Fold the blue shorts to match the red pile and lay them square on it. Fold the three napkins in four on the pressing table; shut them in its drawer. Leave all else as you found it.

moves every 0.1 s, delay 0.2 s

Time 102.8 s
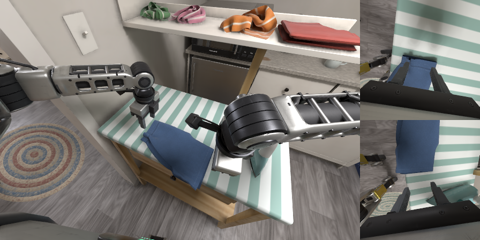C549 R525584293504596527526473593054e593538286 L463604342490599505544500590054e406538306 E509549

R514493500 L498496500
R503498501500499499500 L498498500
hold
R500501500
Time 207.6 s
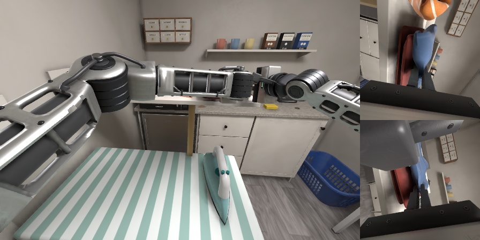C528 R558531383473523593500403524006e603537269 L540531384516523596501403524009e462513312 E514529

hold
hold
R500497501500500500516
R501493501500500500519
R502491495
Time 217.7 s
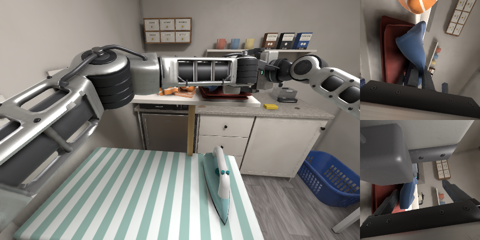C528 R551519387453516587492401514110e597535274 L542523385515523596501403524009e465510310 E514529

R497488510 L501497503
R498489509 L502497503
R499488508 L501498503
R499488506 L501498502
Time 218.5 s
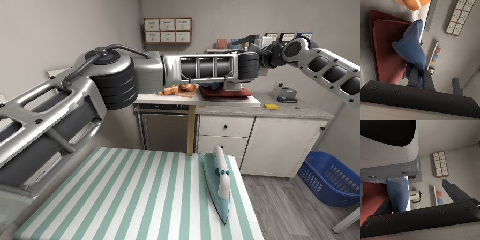C528 R549509394457516589493401514110e587528280 L543521387516523596501403524009e466510310 E514529

hold
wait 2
R500498501
R500496503501501501500
R501494505502501501500 L500499500
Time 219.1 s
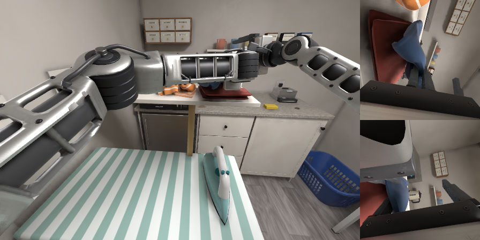C528 R549509395457516589493401514110e587527280 L543521387516523596500403523009e466510310 E514529

R502493506502501501500
R501491507503501502500
R501490508503501502500
R502491508503501501500 L501499499
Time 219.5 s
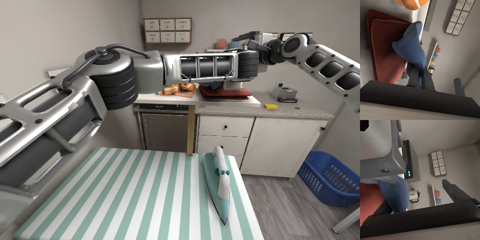C528 R550506397458513590495401512110e585527281 L543521387515523596500403523010e466510310 E514529

R501492507503501501500 L500499500
R501494505 L500499500
R500496504501501501500
hold
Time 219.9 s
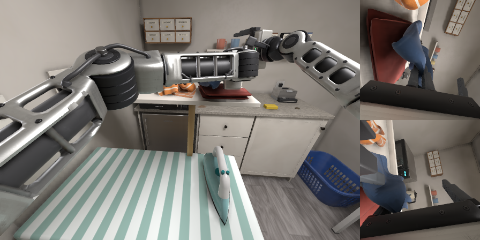C528 R550503400459509591497400508110e580525283 L543521387516523596500403524009e467510309 E514529

hold
hold
hold
hold
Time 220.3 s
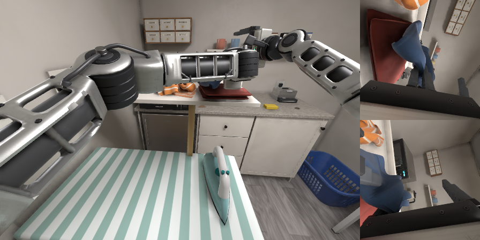C528 R550502401460508591497400508110e578525284 L543520387516523596500403524009e467510309 E514529

hold
hold
hold
hold
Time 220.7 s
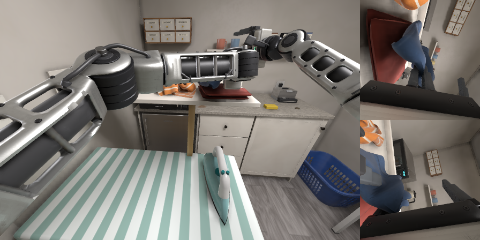C528 R550502401460508591497400508110e578525284 L543520387516523596500403524009e467510309 E514529

hold
hold
hold
hold
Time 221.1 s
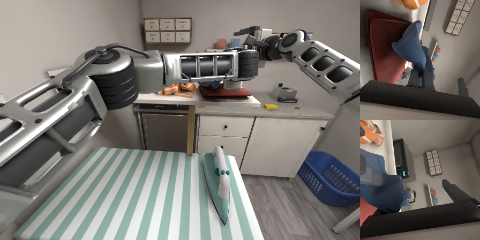C528 R550502401460508591497400508110e578525284 L543520387516523596500403524009e467510309 E514529

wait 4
R501500500
R503500502501501500500
R505500503501502500500 L501500501
R507501505502503500500 L501501502
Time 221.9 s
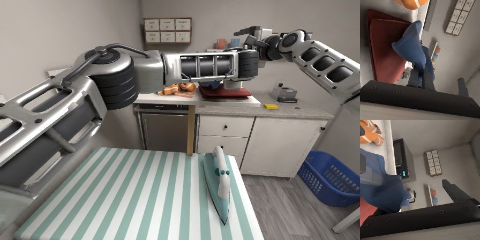C528 R551502401460508591497400508110e578525284 L543520387516523596500403524009e467510309 E514529

R510502506502505500500 L501502502
R511505506502506501500 L501503502
R511506506503505501500 L501503501
R508508505501504500500 L501504500
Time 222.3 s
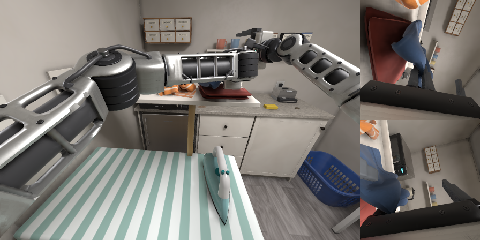C528 R554503403465506594498400505110e578525284 L543521388516523596501403524009e467511309 E514529

R506509504500504500500 L501505499e500498499
R505511504500503500500 L501507497
R505514503499503499500e503501500 L501507495
R505514502 L501508496
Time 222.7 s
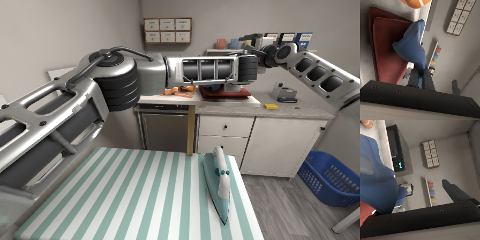C528 R558507405471504596499400504110e579527284 L544523388516523596501403523009e468511309 E514529

R505512501499502500500 L500508496
R505513500497501500500 L501508495
R504513498497500499500 L500508494
R504512496497499499500 L500508493
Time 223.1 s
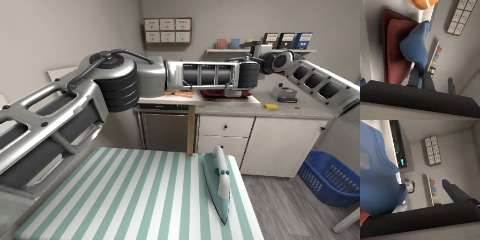C528 R560512406474506596498400506110e580528284 L544526386516523596501403523009e467512310 E514529

R505510496497499499500 L500507494
R504508496 L500505495
R502506497499499500500 L500503496
hold
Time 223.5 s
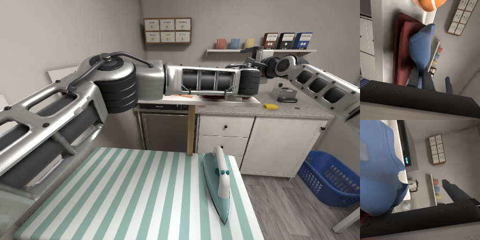C528 R562517404473511596497401510110e583530283 L544530383516523596501403523009e466512310 E514529

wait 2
L500500500
hold
R502500499
R506501498
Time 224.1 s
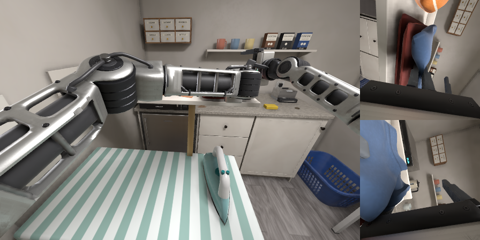C528 R562518404473511596497401511110e584531282 L544530382516523596501403524009e466513310 E514529

R513502497
R518502494499500500500
R521500490498500500496
R522496486497500499500 L500500499
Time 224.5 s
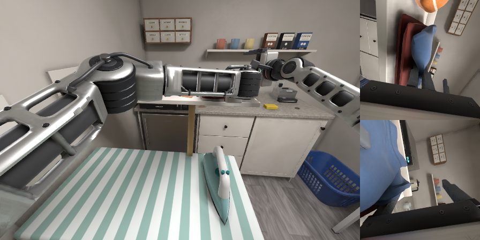C528 R566519403473512596497401511110e586532281 L544530382516523596501403524009e466513310 E514529

R519493485496500497491
R511491486494498492500
R503490487493497489490e505480496
R500490488492496487500
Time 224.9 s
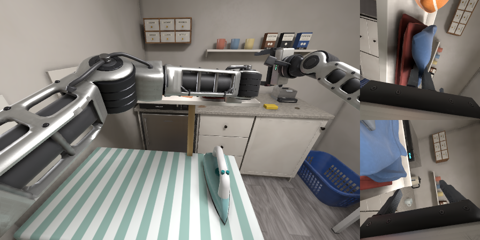C528 R575517397473518595493402516097e593531277 L544530382516523596501403524009e466513311 E514529

R499489488492496486490
R496489489492496486500
R492488490491496486491
R489487491491496486500
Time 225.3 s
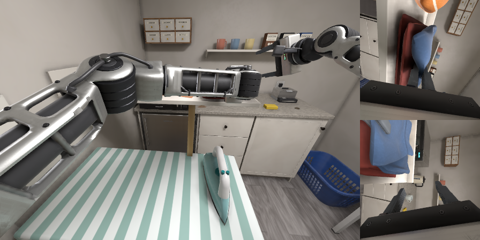C528 R575512391473534590472408527077e593523275 L544530382516523596501403524009e466513311 E514529

R486486491492496487491
R483487492493497487500
R482488494494497489496
R484490496495498492500
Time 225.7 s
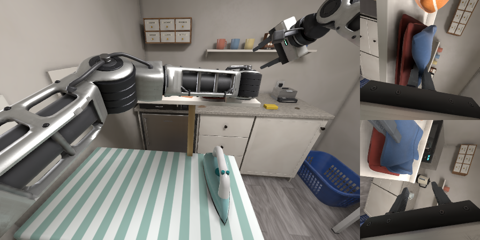C528 R569507387476550583452420535059e586513277 L544530382516523596501403524009e466513310 E514529

R489494497497499495500
hold
hold
hold
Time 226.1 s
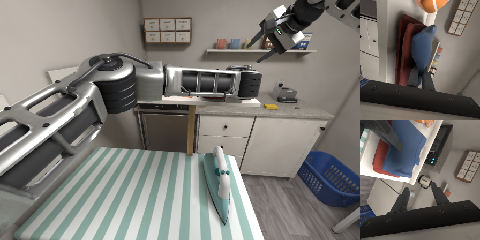C528 R563503386480558579443428539055e578506279 L544530382516523596501403524009e466513310 E514529

hold
R500499500
L500501499
L500501498
L501501497
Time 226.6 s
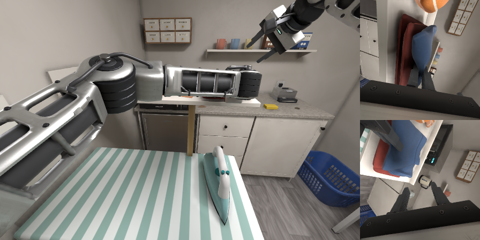C528 R564503386480558579443428539055e578506279 L544530382516523596501403524009e466513310 E514529

L501501497
L501501497
L500501497
hold
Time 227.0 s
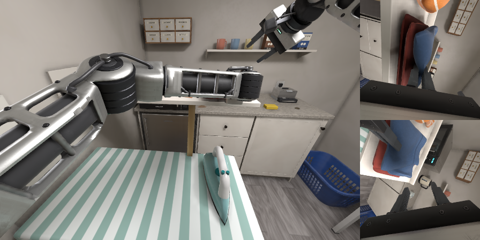C528 R564503386480558579443428539055e578506279 L544531381516523596501403524009e466513311 E514529

L500500499
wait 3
L501499500500500500510
L501497500500500500530
L500494501
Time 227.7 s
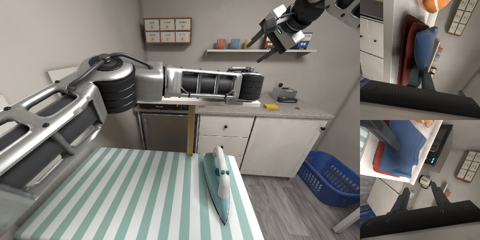C528 R564503386480558579443428539055e578506279 L544531380516523596501403524009e466513311 E514529

L500497501
L500496501
R500500500 L500497499500500500503
L500499494
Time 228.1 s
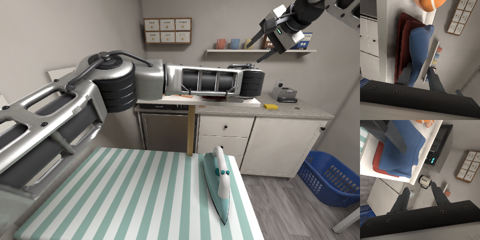C528 R564503386480558579443428539055e578506279 L545529381516523596501403523039e466512310 E514529

L499499488
L498498485
L497498483e495493499
L498499484e496492498
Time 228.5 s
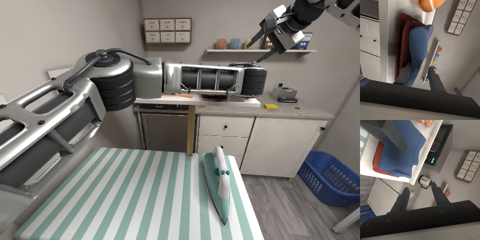C529 R564503386480558579443427539055e578506279 L544528378516523596501403523042e465511310 E514529

L498499485
L497499486
L497499488
L498499491
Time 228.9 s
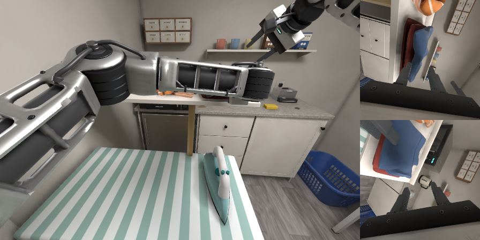C528 R563503386480558579443427539055e577506279 L543527371516523596501403523042e463508310 E514529

L499500494
L500500496
L500500499
hold
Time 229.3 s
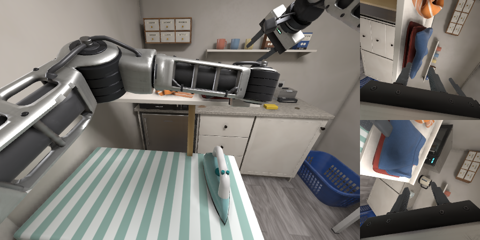C528 R563503386480558579443427539055e577506279 L542527367516523596501403523042e462507310 E514529

hold
L498498500499501503503
L496494499499502506500
L494490499499502508500
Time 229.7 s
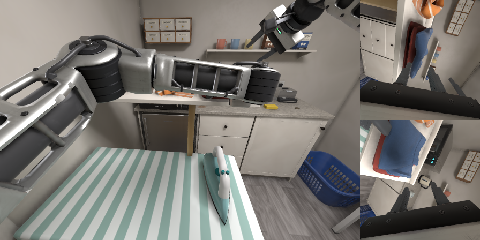C528 R563503386480558579443428539055e577506279 L542527366516524596501403524045e462507310 E514529

L492489499498503511500
L491487498497504514500
L489486498497505515503
L488487499497505515500
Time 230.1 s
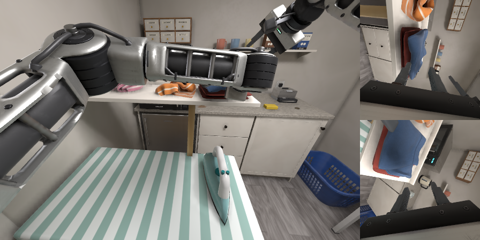C528 R563503386480558579443427539055e577506279 L539523366516528595517405526045e459503309 E514529

L488489499498504515500
L488490499498504515500e491487494
L487492499497504515503e490487494
L486493500497505514500
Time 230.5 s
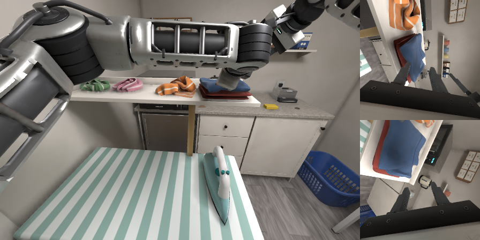C528 R563503386480558579443427539055e578506279 L534517365515535592540412527048e455498307 E514529

L486494500497507513500
L486494501497508513500
L486494503497508514503
L485495505497508514500
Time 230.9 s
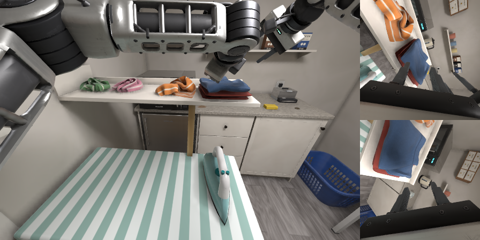C528 R563503386480558579443428539055e578506279 L528514365515543589560424526051e449494305 E514529

L484495506498508513500
L483495508498508513500
L483496509497507513504
L482496510497507513500
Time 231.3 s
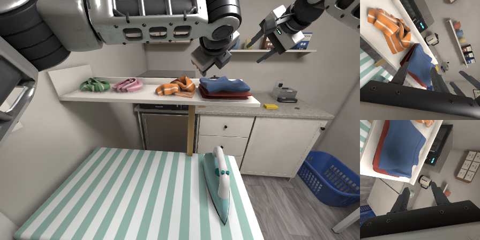C528 R563503386480558579443427539055e578506279 L521512367516549586577440520054e443493305 E514529

L481496511497508514500
L481497513497508514500
L480497514497508513504
L480498515497508513500e494499498
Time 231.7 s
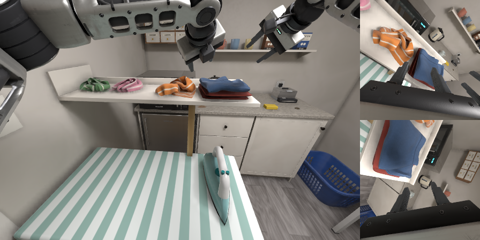C528 R563503386480558579443427539055e578506279 L513510372515556581590458512058e438492304 E514529

L479498515498508514500
L478498516498508514500
L478499517497507513503
L479500517497507512500
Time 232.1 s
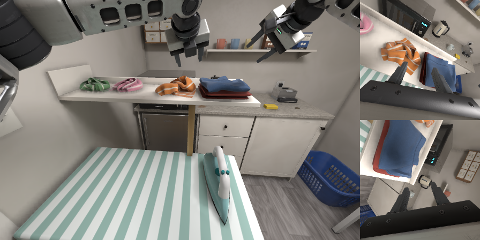C528 R564503386480558579443427539055e577506279 L504509379512562577598478502062e435492304 E514529

L481500515498507512500
L484500512499505509500
L489500509499503506500
L494500505499502503500
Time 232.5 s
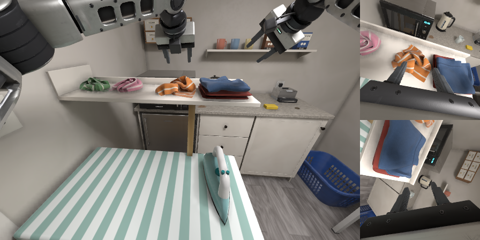C528 R563503386480558579443428539055e577506279 L495509386509567574600496492065e435494305 E514529

hold
hold
hold
R500502492499500502500 L503504499
R500505483499500506500 L507509499499500500494
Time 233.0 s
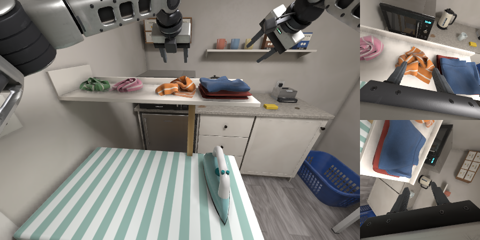C528 R563503386480558579443428539055e577506279 L493509388508568573599500490065e435495305 E514529

R501509472499501510500e546512479 L511515498498501499500
R500511463498501512500 L514520497497502499494
R498513457497501514500 L515522496497502499500
R497513456498501515500 L516523496496503498494
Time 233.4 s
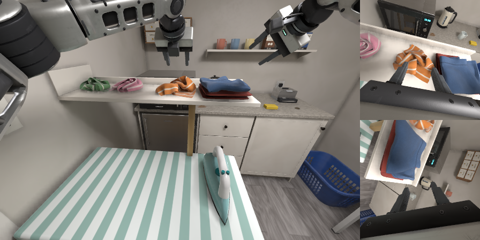C529 R563505379476557579449423540055e590509274 L496513387509569572599499489059e436496306 E514529

R497514458498500516500 L514522497496503498500e503505503
R496514462497500516500 L511520497497502498496
R494514468496501516500 L508515498497502498500
R493513473495501515500 L505513499
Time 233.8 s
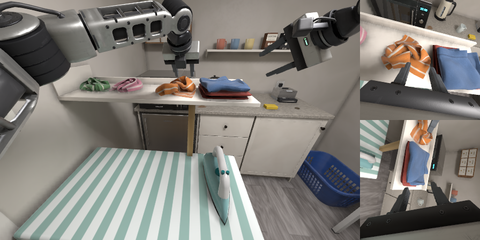C528 R563511360466552578468415543055e608518260 L502523386513573567599496485048e437499308 E514529

R492514476493500514500 L504510500
R492514478491500514503e509508486 L503509500499500500500
R491514479491500513500e508506486 L503508501
R490514480491500513500e507506487 L502508501500500500497
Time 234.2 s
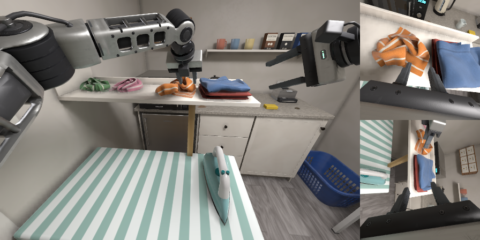C528 R560517347455549575488414549055e616525251 L505529385515575565598494484044e438501310 E514529

R490514480490500513500 L502508500
R490514480490500513500 L501507500
R489514481491500513500 L501507501
R488514482491500513503 L502507501
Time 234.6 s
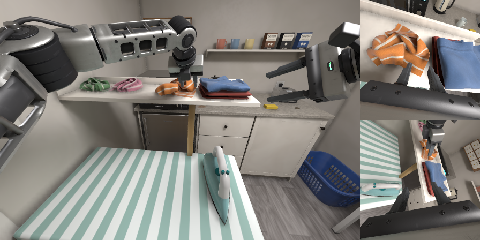C528 R556523338446549568506421561058e619527245 L506532385515575564598494484041e439503310 E514529

R487513483491500513500 L502507500
R487513484491500513500 L501506500500501500497
R487513484491500513500 L501505501
R487513485491500513500 L501505501
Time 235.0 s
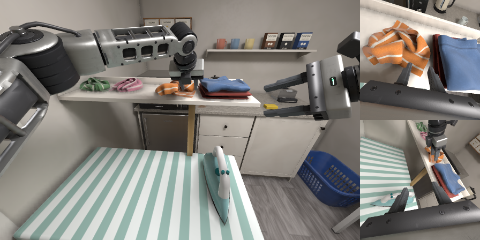C528 R550529330436546562521433571061e621531240 L507535386515575564598494484041e439504311 E514529

R486513486490500513500 L501504501
R485512487490500513503 L501504501
R484512488491500512500 L500504502
R484513489491501512500 L500503502500500500497
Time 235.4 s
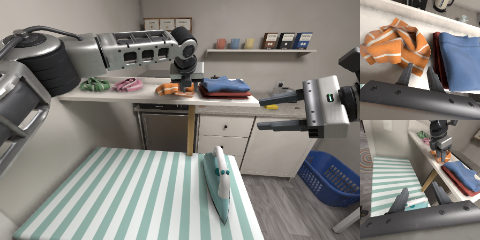C528 R544535323428541556533449580061e622535236 L507537386516575564598494483038e439505311 E514529

R483513491491501513500 L500502502
R483512492491500513500 L501502501
R483511493491500512500e500506500 L501501501500500500496
R484510495492500511503e500505501 L500501502
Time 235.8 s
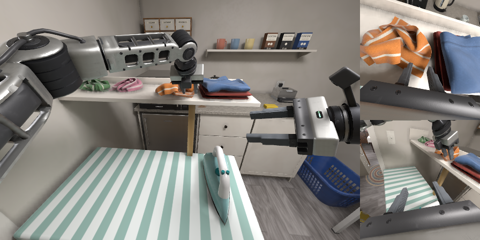C528 R537540319421533552542468585064e623539234 L507539387516575564598494483038e439506312 E514529

R488508497494500509500
R491506498496500506500
hold
R498501499
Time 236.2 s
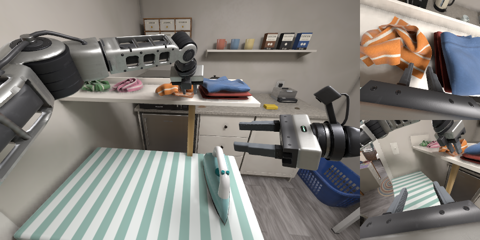C528 R531545316416526548546486588067e622542235 L507539387516575564598494483034e439506312 E514529

hold
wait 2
L500501500
L500502500
L500503501
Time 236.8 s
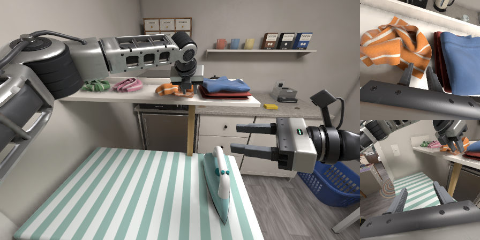C528 R529546316416525548547488588067e622542236 L507539387516575564598494483034e439506312 E514529

L500504501
L501505500
L501506500
L500505500500500499500
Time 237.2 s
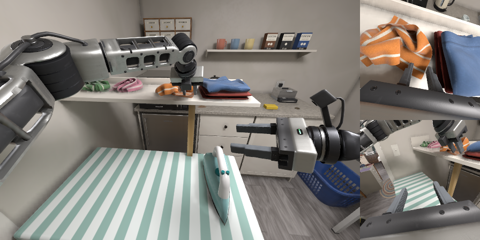C528 R529546316416525548547488588067e622542236 L507541388516575564598494483034e439507312 E514529

L500500500500500500500
L500500500499500500500
hold
hold
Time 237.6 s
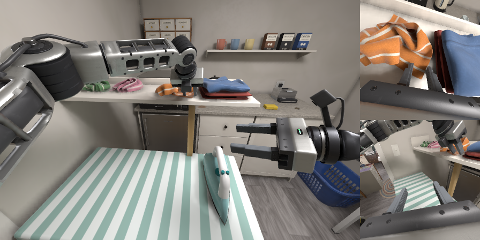C528 R529546316416525548547488588067e622542236 L508541388516575565598494483034e439507312 E514529

hold
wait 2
L500501500500503502500
L501502499501507506500
L501503499501507506500
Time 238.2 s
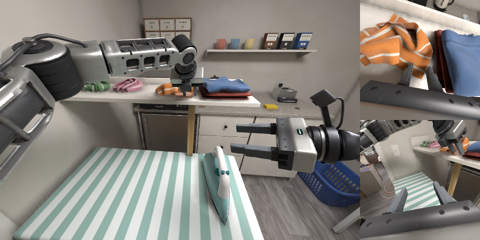C528 R529546316416525548547488588067e622542236 L508541387516575564598493483034e439507312 E514529

hold
L500502501
L501503501500500500494
L501503501
